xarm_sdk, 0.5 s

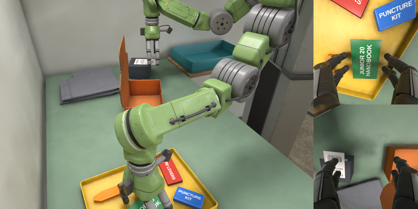R 400 -215 150, 0 -1 -100, -2 100 -1, 126, tips 18 -74 146, 18 74 147, -18 74 146, -18 -74 147. L 442 480 26, -1 0 -100, -67 74 0, 86, tips 18 51 147, 18 -51 147, -18 -51 147, -18 51 147. Base. Camera 427 812 540, -4 -84 -54, -100 5 0
right.set_servo_cartesian([400.3, -215.3, 149.7, -179.6, 0.1, -178.8])
right.set_gripper_position(850)
right.move_thumb(18.1, -73.7, 146.5)
right.move_index(18.4, 73.9, 146.5)
right.move_middle(-18.4, 74.3, 146.3)
right.move_ring(-18.4, -73.8, 146.6)
left.set_servo_cartesian([442.2, 479.9, 25.7, 179.9, -0.5, -137.6])
left.set_gripper_position(581)
left.move_thumb(18.3, 51.4, 146.9)
left.move_index(18.4, -50.9, 146.7)
left.move_middle(-18.4, -50.9, 146.8)
left.move_ring(-18.4, 50.7, 146.8)
base.move(0.0, 0.0, 0.0)

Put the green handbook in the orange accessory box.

right.set_servo_cartesian([400.1, -215.5, 149.8, -179.7, 0.1, -178.8])
right.move_thumb(18.1, -73.8, 146.4)
right.move_index(18.4, 73.5, 146.7)
right.move_middle(-18.4, 74.2, 146.4)
right.move_ring(-18.4, -73.4, 146.8)
left.set_servo_cartesian([442.1, 479.2, 16.6, 180.0, -0.3, -137.7])
left.set_gripper_position(584)
left.move_thumb(18.3, 51.2, 146.9)
left.move_index(18.4, -51.5, 146.6)
left.move_middle(-18.4, -51.5, 146.7)
left.move_ring(-18.4, 50.5, 146.8)
